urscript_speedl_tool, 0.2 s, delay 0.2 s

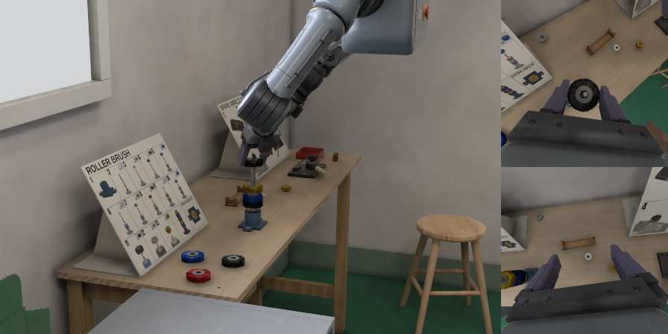R 65 474 2328, -58 80 15, 25 0 97, 94. L 6 507 2052, -24 80 55, 92 0 40, 56. Base. Camera 709, 0 25 97, 100 0 0

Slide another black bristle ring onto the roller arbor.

speedl(in_tool([0.000, 0.000, 0.000, 0.00, 0.00, 0.00]), a=5) # right
rq_move(1) # right
speedl(in_tool([-0.060, -0.005, 0.077, 0.00, 0.00, 0.00]), a=5) # left
rq_move(131) # left
set_base([0.000, 0.000, 0.00])
